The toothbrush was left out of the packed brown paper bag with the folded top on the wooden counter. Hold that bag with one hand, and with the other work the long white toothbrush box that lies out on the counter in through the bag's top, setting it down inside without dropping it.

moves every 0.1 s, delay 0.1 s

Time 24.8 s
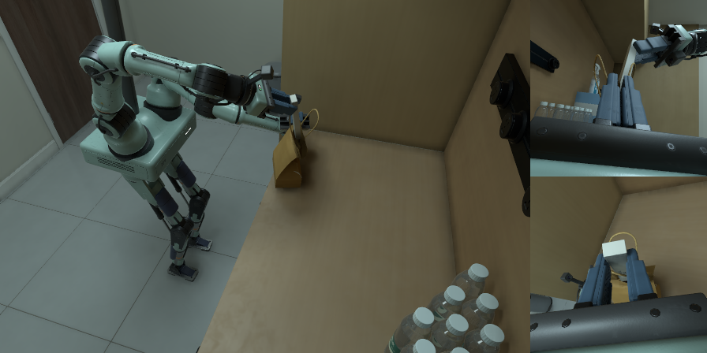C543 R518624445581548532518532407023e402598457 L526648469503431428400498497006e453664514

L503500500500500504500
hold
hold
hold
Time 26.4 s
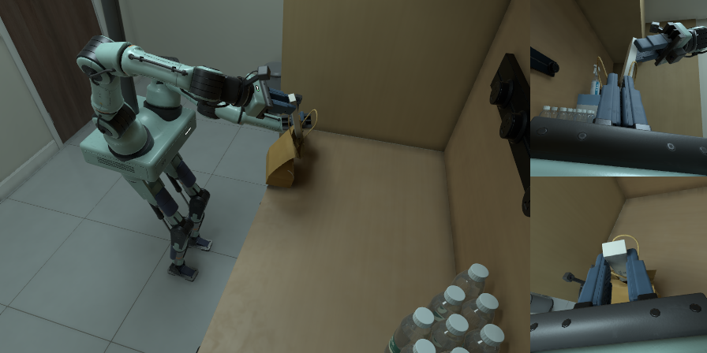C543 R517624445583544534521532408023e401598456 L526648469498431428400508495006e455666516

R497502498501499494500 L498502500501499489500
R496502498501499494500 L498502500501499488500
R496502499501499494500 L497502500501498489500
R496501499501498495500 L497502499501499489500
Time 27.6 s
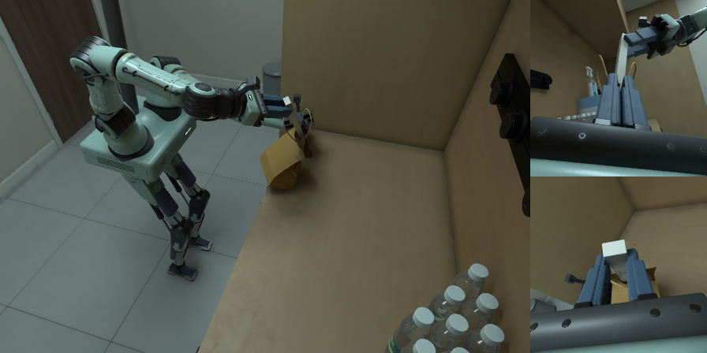C543 R515625444587532538528532409023e398598455 L524649469484434426405531493006e461670522

R500498500 L500497500
R500495500 L500494500
R500493500 L500491500
R500492500 L500490500
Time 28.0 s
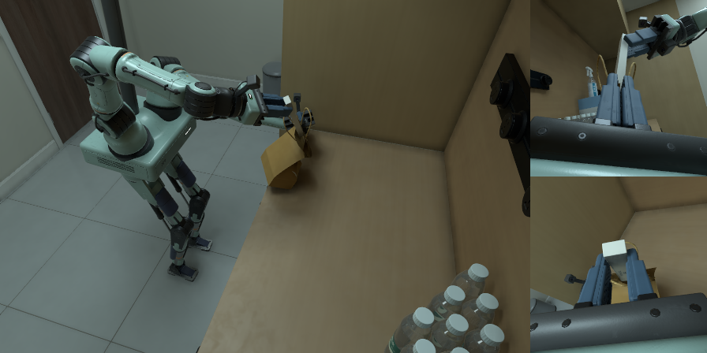C543 R515624444587532538528532409023e398598455 L524648469484434426405531493006e461669522

R500492501 L500489500
R500492501 L500489500
R500491500 L500489500
R500492500 L500489500
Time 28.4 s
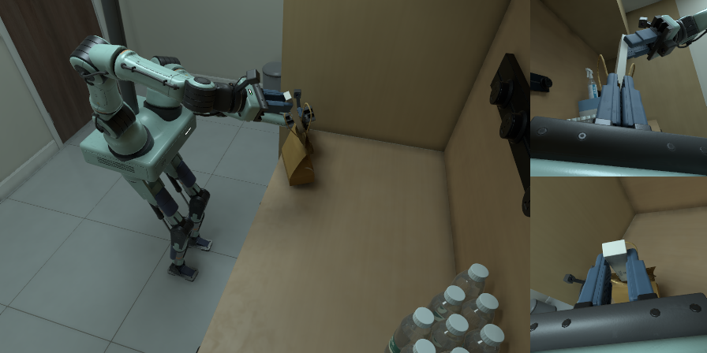C543 R515621444587532538528532409023e398597455 L524644469484434426405531493006e461667521

R500492500 L500490500
R500494500 L500491500
L500494500
R499498500
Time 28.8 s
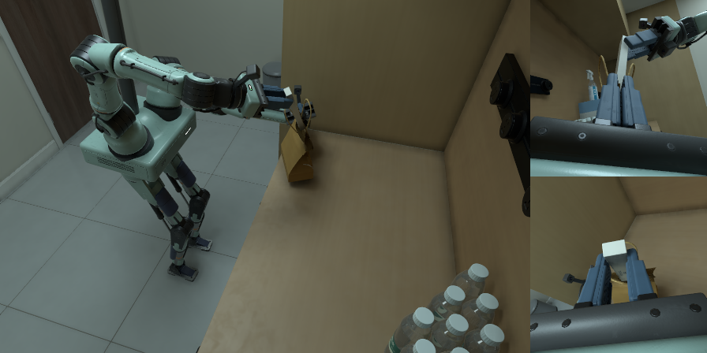C543 R515618444587532538528532409023e398597456 L524641469484434426405531493006e461665521

hold
hold
hold
hold
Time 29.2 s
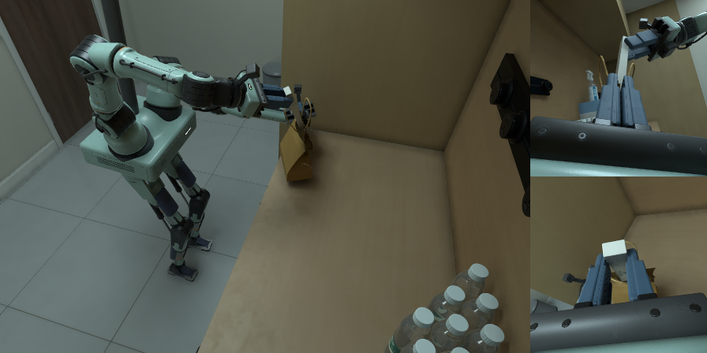C543 R515618444587532538528532409023e397597456 L524640469484434426405531493006e461665521

hold
hold
hold
hold
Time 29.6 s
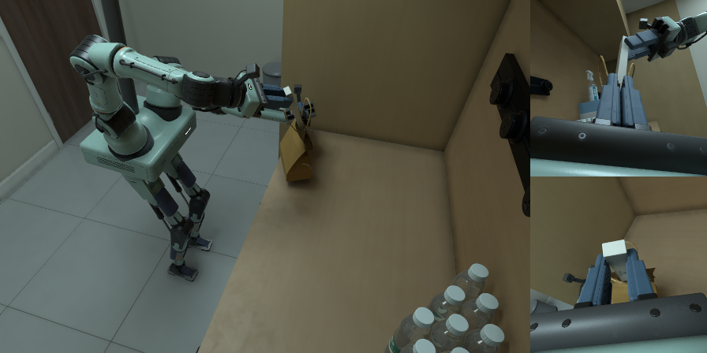C543 R515618444587532538528532409023e397597456 L524640469484434426405531493006e461665521

hold
hold
hold
hold
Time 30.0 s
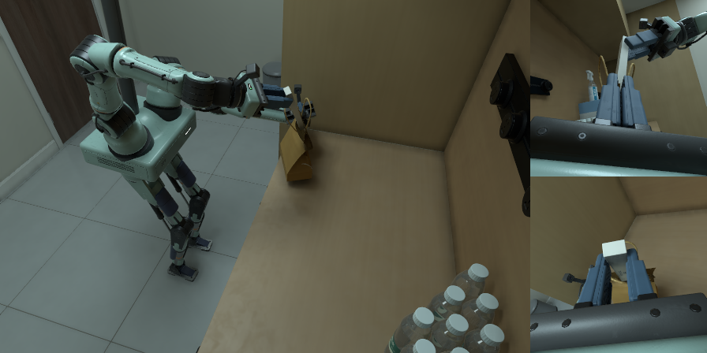C543 R515618444587532538528532409023e397597456 L524640469484434426405531493006e461665521

hold
hold
hold
hold
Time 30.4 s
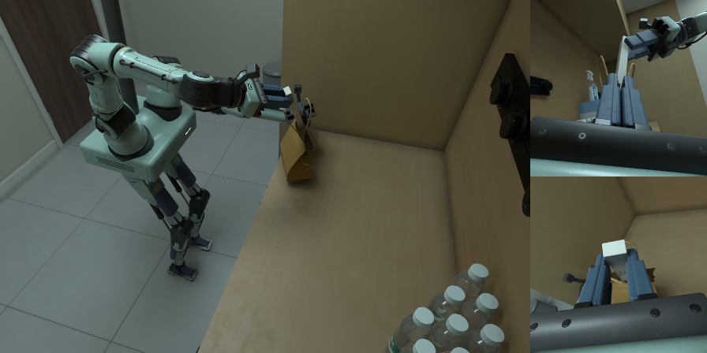C543 R515618444587532538528532409023e397597456 L524640469484434426405531493006e461665521

hold
R500497499
R499493497500499500500
R497486493
